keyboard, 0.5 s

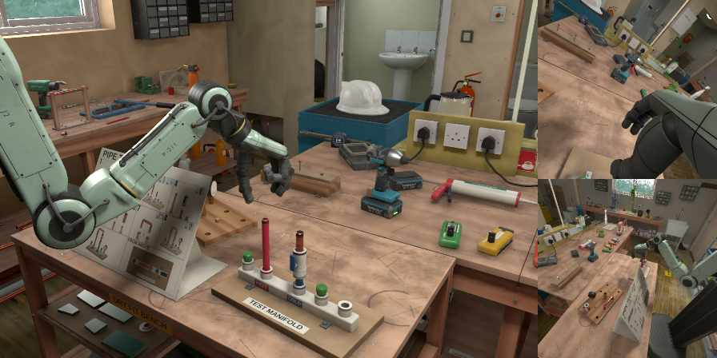R -20 421 987, 3 100 -2, 82 -1 57, 56, tips 19 18 149, 31 94 150, 8 94 150, -13 48 79. Base. Camera 1516, -1 37 93, 100 2 0

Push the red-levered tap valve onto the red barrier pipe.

> a57 f18 w95
